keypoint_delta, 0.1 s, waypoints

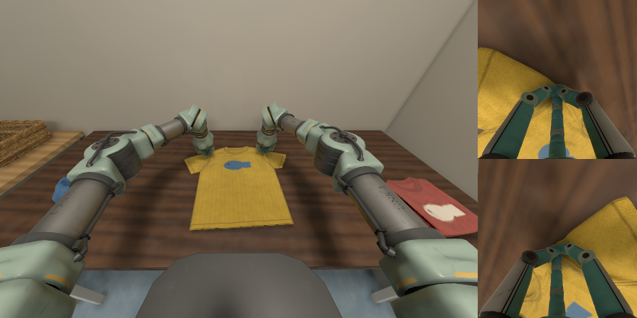R 124 479 640, 0 93 36, -1 36 -93, 0, tips 0 -2 147, 7 4 148, -8 3 148. L -154 479 618, 0 93 36, 0 -36 93, 0, tips 0 4 148, 4 -4 148, -6 -3 149. Base. Head 0 40. Camera 1297, 0 65 76, 100 0 0

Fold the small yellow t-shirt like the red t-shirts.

R500493500500480551499519449t500532474i461478458m541478458 L500492501500479552499520445t500465472i462523459m541524457 B500500500
